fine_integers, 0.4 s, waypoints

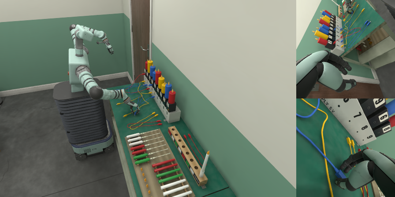R 422 -465 16, -1 -22 -97, 87 -48 10, 21, tips 13 22 104, 20 56 106, 6 57 105. L 379 332 238, 18 8 -98, -42 91 0, 21, tips 13 -23 104, 20 -56 106, 5 -57 105. Base. Camera 135 -1644 1076, 26 76 -60, 95 -32 0
42233,-46454,1551,25453,14841,-1805,2138,1259,2246,10426,1983,5622,10556,564,5665,10522,37936,33181,23781,-6393,28767,614,2109,1303,-2264,10436,2040,-5607,10574,520,-5660,10523,0,0,0

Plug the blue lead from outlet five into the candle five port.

42170,-46508,1207,25445,14843,-1776,1795,1245,2440,10498,1983,5222,10556,564,5364,10522,37908,33256,23768,-6367,28768,621,2158,1348,-2263,10456,2043,-5602,10576,520,-5743,10511,2,2,1
